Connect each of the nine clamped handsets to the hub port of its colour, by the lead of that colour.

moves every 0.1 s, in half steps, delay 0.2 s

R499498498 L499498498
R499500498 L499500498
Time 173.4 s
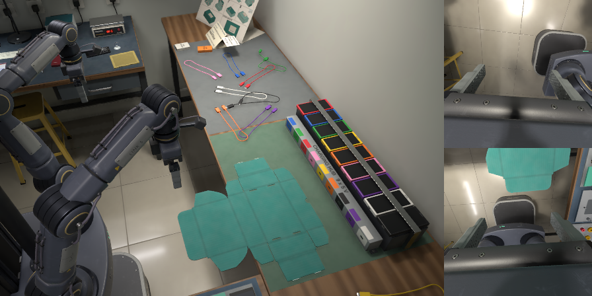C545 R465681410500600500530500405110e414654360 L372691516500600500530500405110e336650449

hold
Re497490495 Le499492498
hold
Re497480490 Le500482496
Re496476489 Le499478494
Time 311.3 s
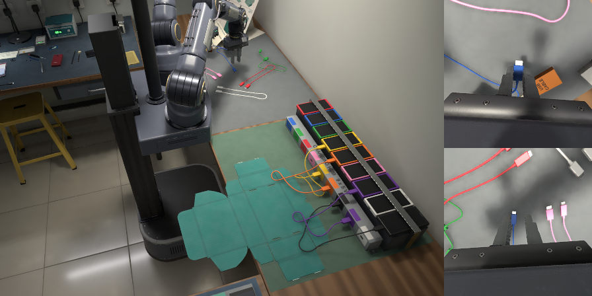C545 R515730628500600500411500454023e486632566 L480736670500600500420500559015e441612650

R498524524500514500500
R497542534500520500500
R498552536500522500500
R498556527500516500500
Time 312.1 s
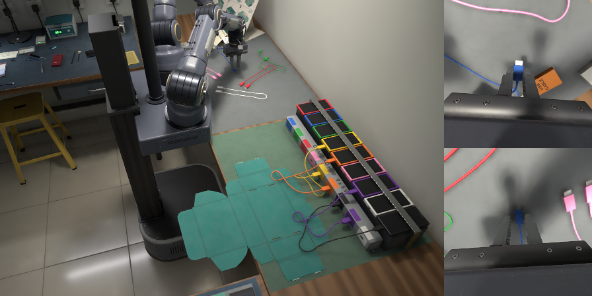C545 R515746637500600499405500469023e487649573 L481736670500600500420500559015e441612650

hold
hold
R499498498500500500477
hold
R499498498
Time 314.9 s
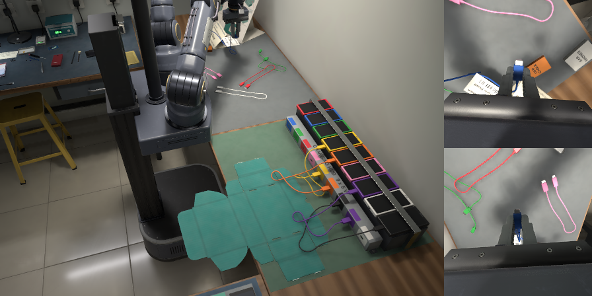C545 R515696636500600500407500464012e486627563 L481710670500600500419500558015e434598630

R520464390500470500500 L524408446498468501500
R525482380499468498500 L540432420500460500500
R526494377499468498500 L550462397500456500500
R526496377500468500500 L553480391500452500500
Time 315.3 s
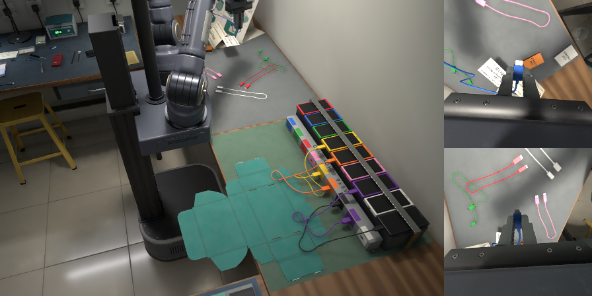C545 R519684621500600501415500448012e485612550 L483689664500600500411500546015e432593618

R524498378498470501500 L554492388498452501500
R525498375498470501500 L555496385497452499500
R526498377497470499500 L555498385499452498500
R526498377499468498500 L555498385500452500500
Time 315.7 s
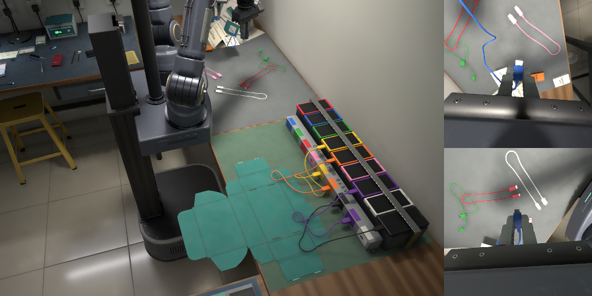C545 R524683596500600501429501430012e486599531 L494684643500600500401500514015e430592613

R524498378500468500500 L555498385500452500500
R526498377500470500500 L555498385499450498500e557530580
R526500377498470501500 L556498387499450498500e577536577
R525500380498470501500 L553500391497452499500
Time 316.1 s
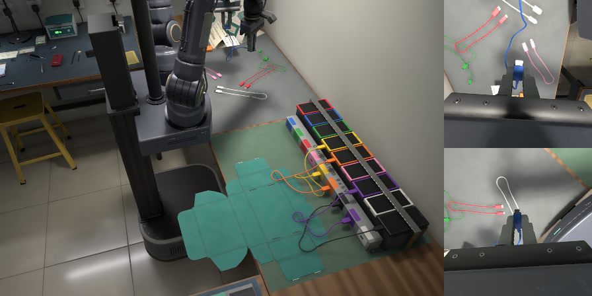C545 R530683570500600501447501415012e488592511 L506683619500600500402500480015e434594621

R524498381500470500500 L554500388498452501500
R524498378499470498500 L553500386500450500500
R525498375497470499500 L554498384502450499500
R526498377497470499500 L554498384499452498500
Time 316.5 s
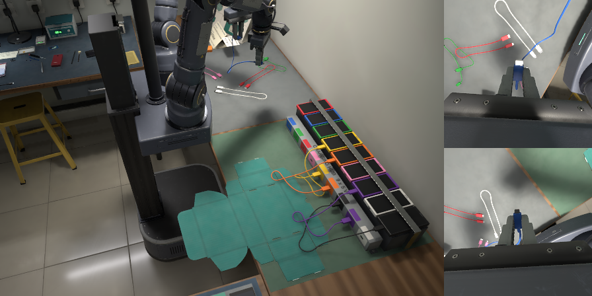C545 R535683545500600501467501406012e488590492 L518683596500600499415499448015e454601634

R525498382500468500500 L554498388499454498500
R525500380500468500500 L552500389499452498500e597522439
R524504378498468501500 L553500386499452498500e592522428
R524512378497470499500 L553502386499452498500e583524417
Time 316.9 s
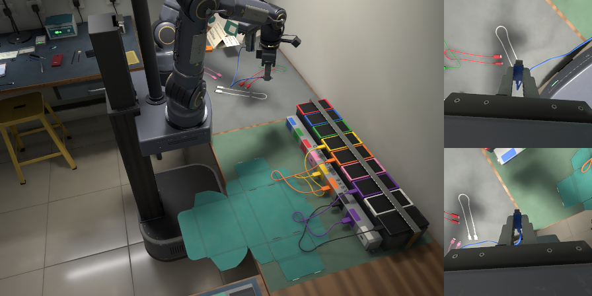C545 R541683519500600501489501401012e484591476 L530683572500600500438500422015e477606626

R524526385499470498500 L553508391499452498500
R524540392499470498500 L553518394499452498500
R521560403499472498500 L549536400499452498500
R518580417497478499500 L546560409499452498500
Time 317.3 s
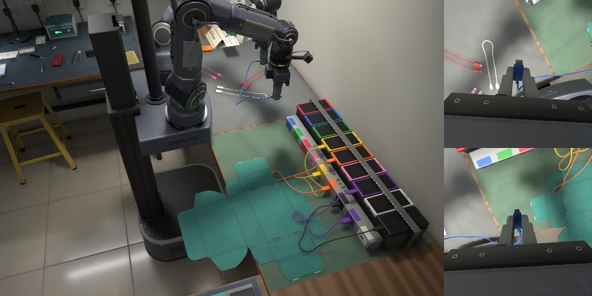C545 R546687493500600501511501401012e480592470 L541684548500600500468500405015e495611609

R511592437498486501500 L538582428499452498500
R508592455500492500500 L530598445499454498500e543554439
R504574472 L522608459499460498500e540558450
R501552483 L518614468499466498500e534560456
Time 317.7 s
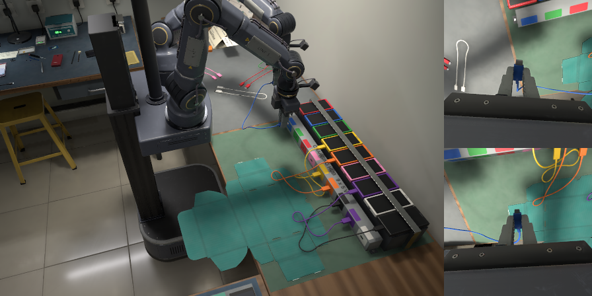C545 R551703475499600500527501404012e491593475 L551697528500600501503501400015e506619589

R499526491499500498500 L514612477499478498500e531560463
L512602486499490498500
L509582492
L507558496
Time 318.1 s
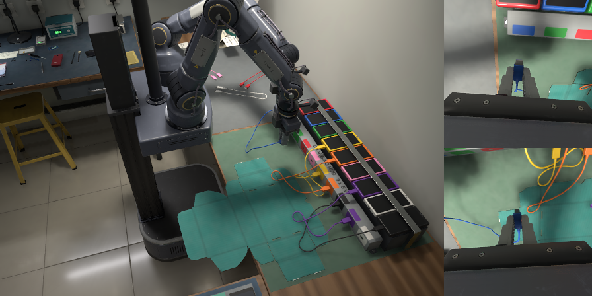C545 R552715470500600501528501404012e501596478 L555720520500600501527501404015e513632579

L503528501
hold
hold
hold
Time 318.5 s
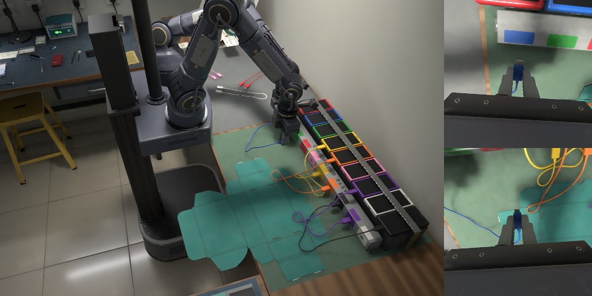C545 R552715471500600501528501404012e501596478 L557733519501600501528501404015e517639576

hold
hold
R498498504
R497498507 L498498504
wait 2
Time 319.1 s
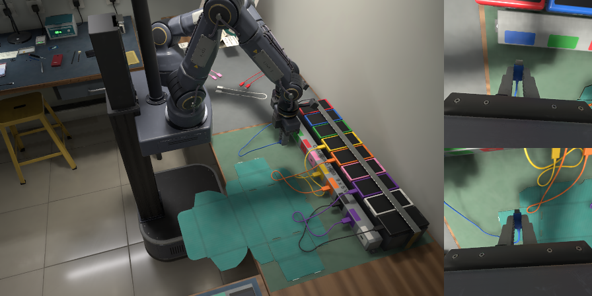C545 R552715471500600501528501404012e501596478 L557733519501600501528500404015e517639576

hold
L499512503
L501528502
L505536504
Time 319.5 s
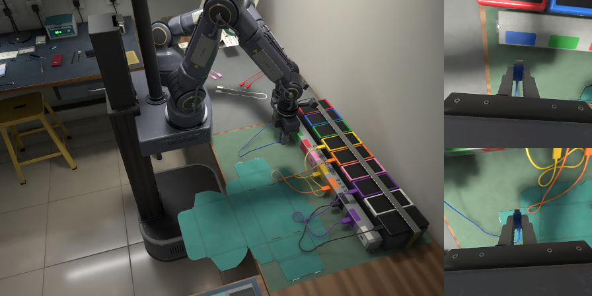C545 R552715471500600501528501404012e501596478 L557733519501600501528500404015e517639576

L507534503
L509526504
L512514504
L510504505
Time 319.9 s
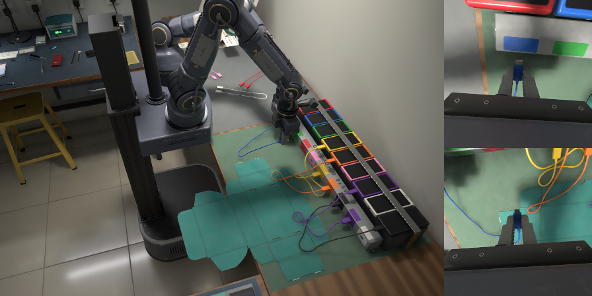C545 R552715471500600501528501404012e501596478 L559740520501600501528501404015e518643575

L508500505
L509498504
L510498505
L512498509
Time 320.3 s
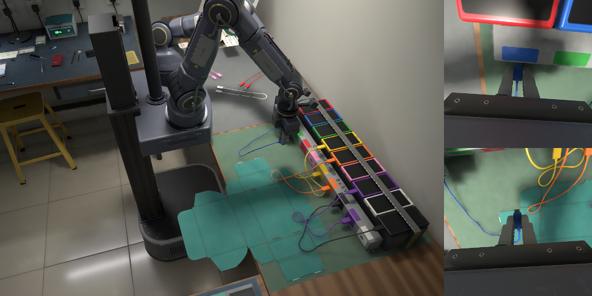C545 R552715471500600501528501404012e501596478 L561742520501600501528500404015e519646575

L520496509499498498500
L525496511
L528496511
L526496512
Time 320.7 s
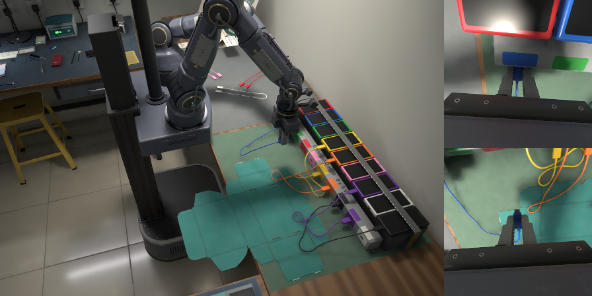C545 R551715471500600501528501404012e501596478 L563742521499600500528501404015e519647575

hold
hold
L505498504
L493500500e499492505
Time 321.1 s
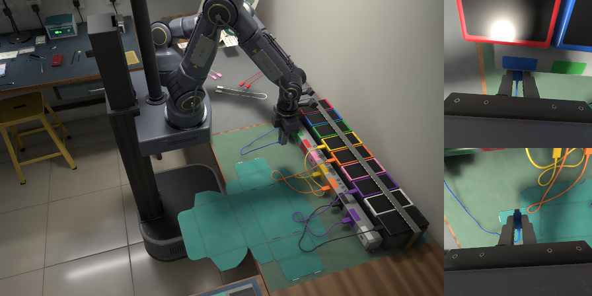C545 R551715471500600501528501404012e501596478 L564742521498600500528501404015e520648575

L490500499e499496503
hold
hold
hold
